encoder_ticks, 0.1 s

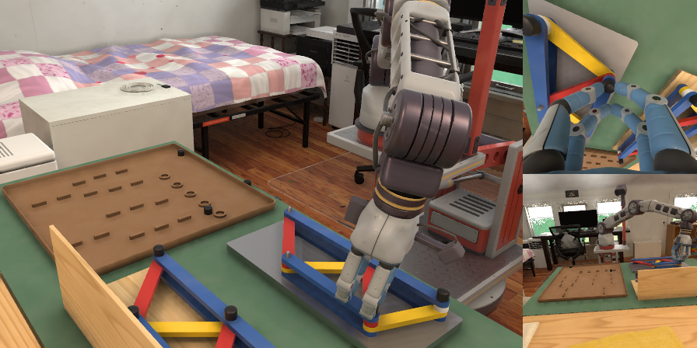R joints -40 62 45 -12 77 21, 922 443 69, 8 -19 -98, 93 37 0, 12, tips 18 -14 146, 18 14 146, -18 7 146, -18 -5 146. Torso joints 291. Base. Camera 1381 802 508, -57 -71 -42, -78 62 1
1594,2755,2555,1915,2924,2289,12,18,-14,146,18,14,146,-18,7,146,-18,-5,146,291,0,0,2048

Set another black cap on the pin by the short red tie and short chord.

1594,2755,2554,1915,2926,2289,0,18,-9,144,18,6,144,-18,-1,143,-18,3,142,291,0,0,2048
